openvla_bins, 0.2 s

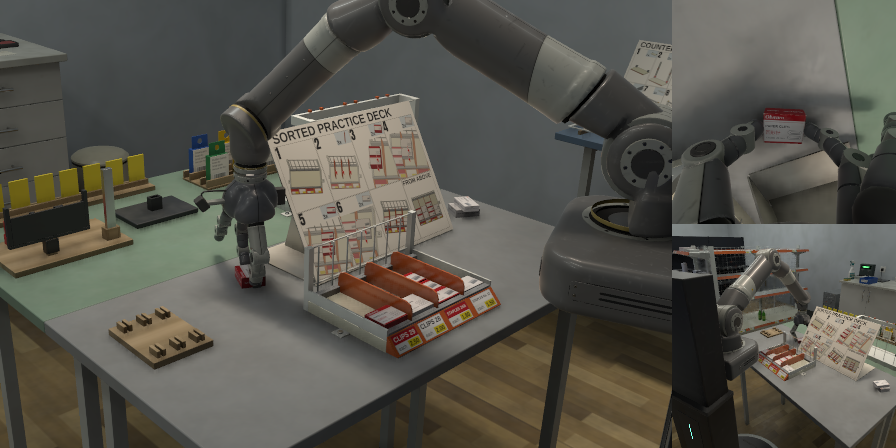R -161 79 1526, -4 92 39, -35 -38 86, 53, tips 0 -40 176, 30 125 157, 0 37 178, -30 125 157. Base. Camera 680, 3 -93 -37

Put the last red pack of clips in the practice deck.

128 128 128 128 128 128 64 128 127 127 128 124 131 128 127 127 128 125 131 128 128 128
